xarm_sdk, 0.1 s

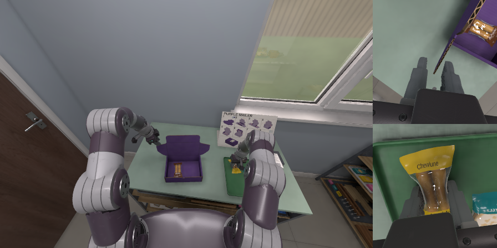R 480 -365 24, 1 -1 -100, 0 -100 1, 36. L 534 178 244, 23 -24 -95, -94 -30 -15, 24. Base. Camera 26 -2 881, 73 -1 -69, -1 -100 0
right.set_servo_cartesian([480.0, -365.4, 24.3, 179.6, -0.3, -0.2])
right.set_gripper_position(328)
left.set_servo_cartesian([534.2, 177.8, 244.1, -171.0, -16.9, -74.7])
left.set_gripper_position(214)
base.move(0.0, 0.0, 0.0)

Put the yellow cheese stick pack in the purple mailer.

right.set_servo_cartesian([480.1, -365.0, 51.0, 179.6, -0.3, -0.2])
right.set_gripper_position(318)
left.set_servo_cartesian([534.2, 177.7, 244.1, -171.1, -16.9, -74.6])
base.move(0.0, -0.1, 0.0)
